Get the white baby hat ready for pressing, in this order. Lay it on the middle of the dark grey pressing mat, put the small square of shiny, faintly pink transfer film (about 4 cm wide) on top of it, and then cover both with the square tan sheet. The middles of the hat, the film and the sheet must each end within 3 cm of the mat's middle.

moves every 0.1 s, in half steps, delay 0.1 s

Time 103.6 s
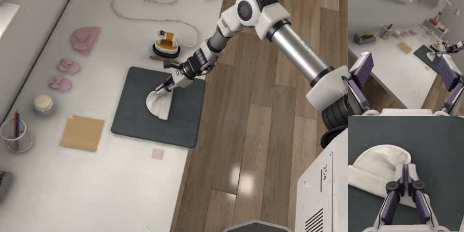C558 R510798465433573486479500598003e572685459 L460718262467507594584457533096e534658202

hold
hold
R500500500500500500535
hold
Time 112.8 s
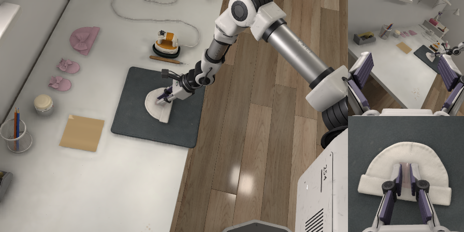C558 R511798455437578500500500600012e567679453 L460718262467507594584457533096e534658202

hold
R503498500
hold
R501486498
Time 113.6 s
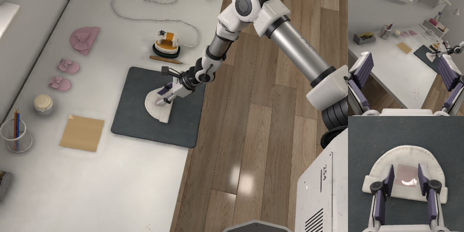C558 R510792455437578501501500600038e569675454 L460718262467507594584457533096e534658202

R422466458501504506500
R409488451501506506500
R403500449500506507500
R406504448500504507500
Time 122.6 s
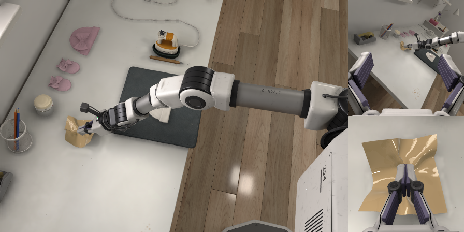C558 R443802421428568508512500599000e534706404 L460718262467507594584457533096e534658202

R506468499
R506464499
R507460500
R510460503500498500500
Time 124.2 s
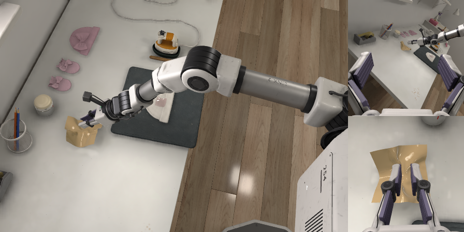C558 R446789423427568506508500600026e534690407 L460718262467507594584457533096e534658202

R496532495499480502500
R496538495500478500500
R495542496500482500500
R494542498
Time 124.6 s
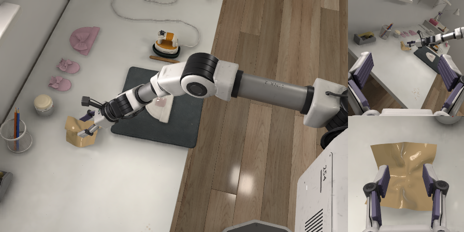C558 R444796422427568496495500600052e535699408 L460718262467507594584457533096e534658202

R497534498
R498522499
R501510498
hold
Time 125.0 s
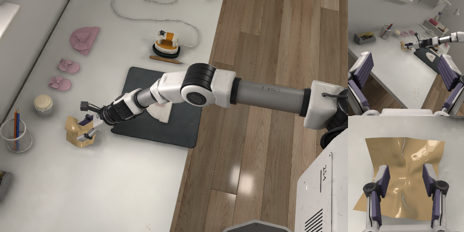C558 R442803421427569494492500600052e536709408 L460718262467507594584457533096e534658202

R506498499
hold
hold
hold
hold
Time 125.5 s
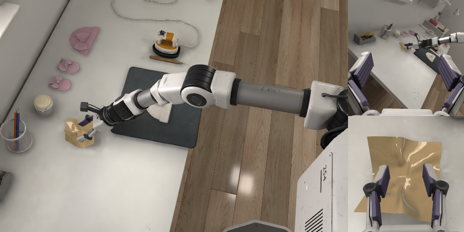C558 R442803421427568494492500600052e536710408 L460718262467507594584457533096e534658202

R508498499
hold
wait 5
R506500499
R506502499
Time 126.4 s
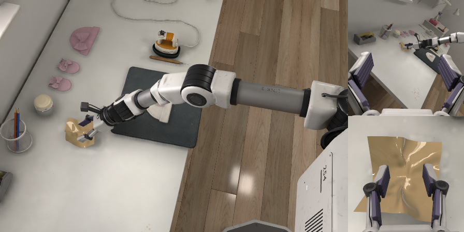C558 R442803421427568494492500600052e536710408 L460718262467507594584457533096e534658202

R507502498500498500500
R508504499
R508504499500500500500
hold
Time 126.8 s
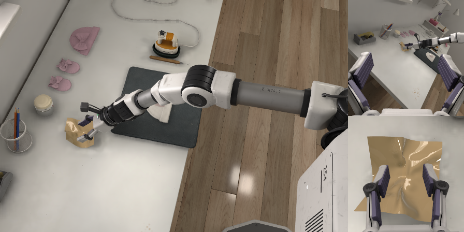C558 R442803421427568494491500600053e536710408 L460718262467507594584457533096e534658202

R507504498500500500500
hold
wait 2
R507504500
hold
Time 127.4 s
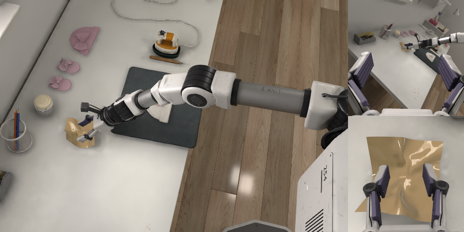C558 R442803421427568494492500600053e536710408 L460718262467507594584457533096e534658202

R508504499500500500492
hold
R507504498498500499490
R506504499498500499494
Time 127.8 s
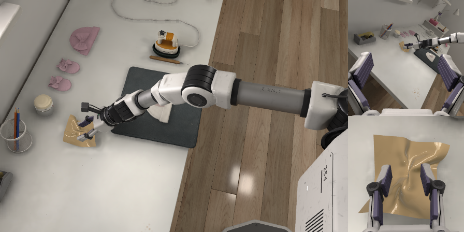C558 R442803421426568494492500600044e536710408 L460718262467507594584457533096e534658202

R507504500501500498490
R508506499
R508506499498500499493
R508504499
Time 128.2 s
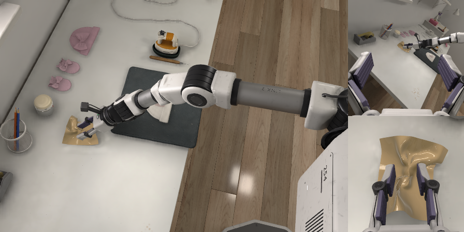C558 R442803421427568494492500600031e536710408 L460718262467507594584457533096e534658202

hold
hold
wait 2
R508504499500500500493
hold
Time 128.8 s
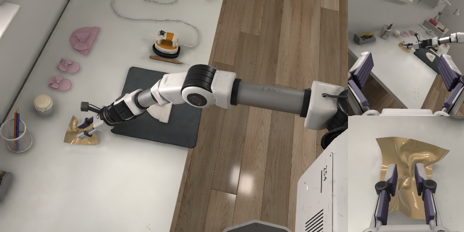C558 R442803421427568494492500600028e536710408 L460718262467507594584457533096e534658202

R507502498500500500490
hold
R507502498501500498493
hold
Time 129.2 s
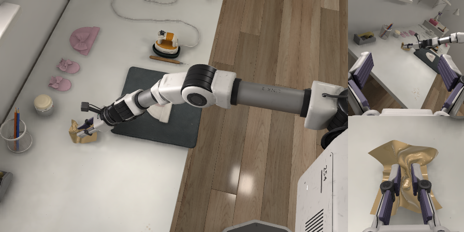C558 R442803421426567494492500600016e536710408 L460718262467507594584457533096e534658202

R507502500498500499493
hold
R507500500500500500500
hold
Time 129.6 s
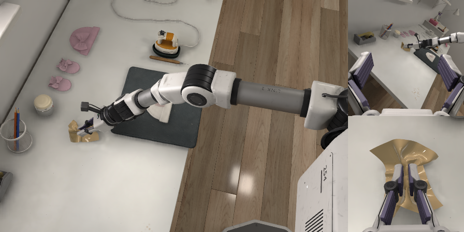C558 R443803421427568494492500600007e536710408 L460718262467507594584457533096e534658202

hold
R506502499500500500490
hold
hold
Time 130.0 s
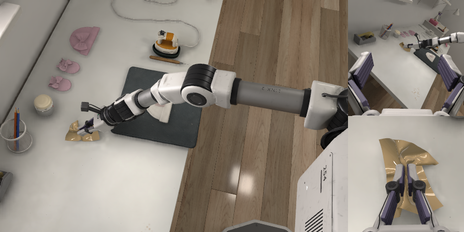C558 R443803421427568494492500600002e536710408 L460718262467507594584457533096e534658202

hold
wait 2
R506496499
R507494498
R507488498
